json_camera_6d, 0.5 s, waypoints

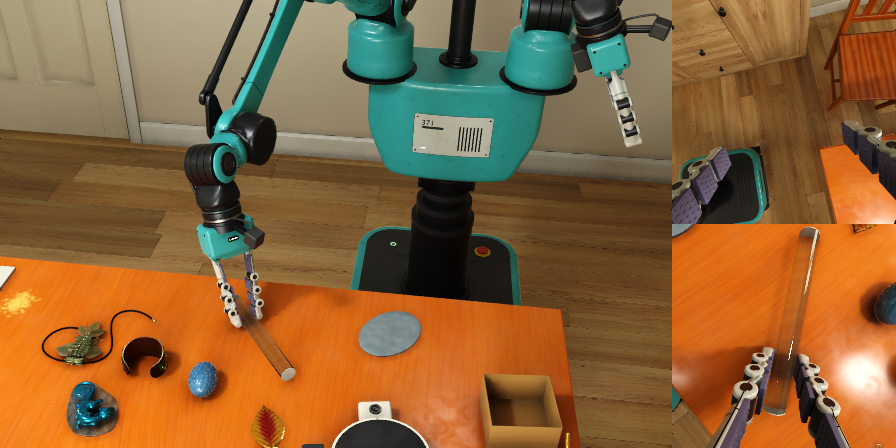R -152 145 1309, 17 93 31, -86 30 -42, 24. L 452 -155 1214, 41 77 49, -14 58 -80, 116. Camera 1659, 0 -81 -59
{"right": {"position": [-0.152, 0.145, 1.309], "rotation": [0.482, 0.193, -0.855, -0.859, 0.298, -0.417], "gripper": 0.024}, "left": {"position": [0.452, -0.155, 1.214], "rotation": [0.899, -0.267, -0.346, -0.137, 0.580, -0.803], "gripper": 0.116}}

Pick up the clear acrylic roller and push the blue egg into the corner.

{"right": {"position": [-0.164, 0.113, 1.282], "rotation": [0.482, 0.193, -0.855, -0.859, 0.297, -0.417], "gripper": 0.000}, "left": {"position": [0.453, -0.155, 1.214], "rotation": [0.900, -0.266, -0.346, -0.137, 0.580, -0.803], "gripper": 0.116}}
